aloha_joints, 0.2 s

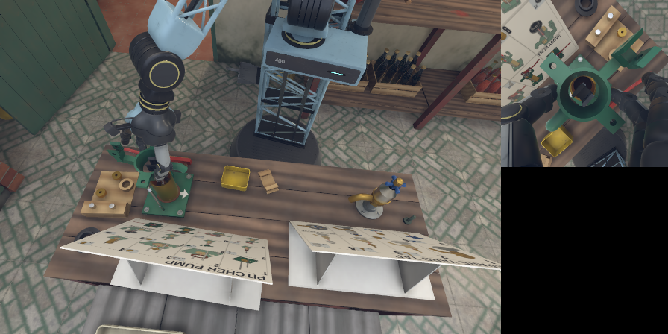R joints -2 30 -31 111 25 25 84, 690 -297 212, 27 -21 -94, -62 -78 0, 72, tips 0 -50 176, 30 95 176, 0 46 178, -30 94 176. Torso joints 531. Base. Camera 964 27 780, -50 -10 -86, -27 96 5
[-0.030, 0.528, -0.547, 1.941, 0.430, 0.429, 1.465, 0.48, 0.000, -0.050, 0.176, 0.030, 0.095, 0.176, 0.000, 0.046, 0.178, -0.030, 0.094, 0.176, 0.531, 0.000, 0.000, 0.000]

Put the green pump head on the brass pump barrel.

[-0.013, 0.541, -0.523, 1.957, 0.450, 0.392, 1.449, 0.38, 0.000, -0.020, 0.170, 0.030, 0.095, 0.176, 0.000, 0.001, 0.164, -0.030, 0.095, 0.176, 0.531, 0.000, 0.000, 0.000]
